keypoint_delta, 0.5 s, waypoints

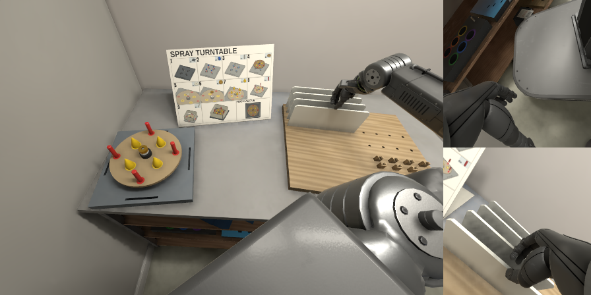R 416 405 520, 0 100 0, 16 0 99, 15, tips 13 26 104, 20 53 105, 5 53 105, -8 34 55, -18 33 50. L -250 944 -163, -14 89 -44, -27 -47 -84, 81, tips 13 10 103, 18 -89 104, 3 -90 105, -11 -90 102, -24 -88 86. Base. Head -32 52. Camera 1376, 0 79 62, 100 0 0

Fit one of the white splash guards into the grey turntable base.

R501534501500500505499500496t500500500i500500500m500500500r499500500l500500500 L500500500500500500500500500 B500500500
